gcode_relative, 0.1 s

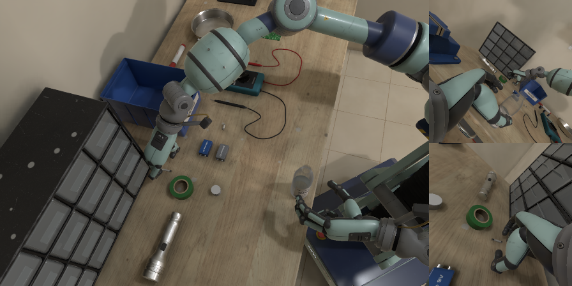R 720 -362 15, 8 -13 -99, 86 51 0, 24, tips 17 20 106, 17 74 107, 6 44 75, -10 40 66. L 439 -89 97, 0 -95 -31, -100 0 0, 66, tips 15 -7 125, 24 -88 125, 6 -87 125, -10 -40 67. Camera 671 58 771, -11 -48 -87, -90 42 -12

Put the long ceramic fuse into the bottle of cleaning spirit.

T1 G91 G1 X-0.3 Y-0.2 Z-2.4 A0.0 B0.0 C0.0 S24.2
T2 G91 G1 X0.0 Y0.0 Z0.0 A0.0 B0.0 C0.0 S66.4
